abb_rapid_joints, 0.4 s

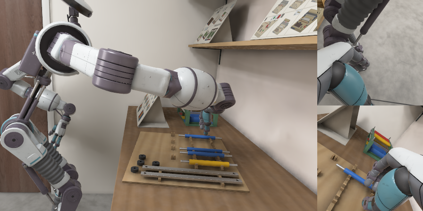R joints 86 81 -73 90 135 -55 -76, 654 -488 930, 11 21 -97, 42 88 23, 24, tips 21 36 153, 33 81 154, 9 80 155. L joints -34 35 8 128 50 -87 -62, -4 355 619, -53 33 -78, -1 92 39, 119, tips 21 14 152, 30 -130 154, 6 -130 154. Torso joints 454. Base. Camera -14 -1360 1280, 42 88 -23, 91 -42 6
T_ROB_R: MoveAbsJ [86.4,81.0,-73.0,90.5,135.2,-55.1,-76.5], vmax, fine, tool0;
T_ROB_R: g_MoveTo 24.0;
T_ROB_R: Set_thumb [21.3,36.1,153.1];
T_ROB_R: Set_index [33.2,80.6,154.2];
T_ROB_R: Set_middle [9.1,80.4,154.5];
T_ROB_L: MoveAbsJ [-34.4,35.2,7.9,128.0,49.5,-86.8,-61.6], vmax, fine, tool0;
T_ROB_L: g_MoveTo 119.0;
T_ROB_L: Set_thumb [21.4,13.5,151.9];
T_ROB_L: Set_index [29.9,-129.6,153.6];
T_ROB_L: Set_middle [5.8,-130.1,154.5];
Set_torso [454.4];
Set_base [0.0,0.0,0.0];

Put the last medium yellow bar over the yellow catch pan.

T_ROB_R: MoveAbsJ [82.8,86.9,-71.7,86.9,137.8,-60.4,-83.1], vmax, fine, tool0;
T_ROB_R: g_MoveTo 24.4;
T_ROB_R: Set_thumb [21.7,36.4,153.5];
T_ROB_R: Set_index [33.2,80.7,154.2];
T_ROB_R: Set_middle [9.1,80.0,154.8];
Set_base [0.0,-0.1,0.0];
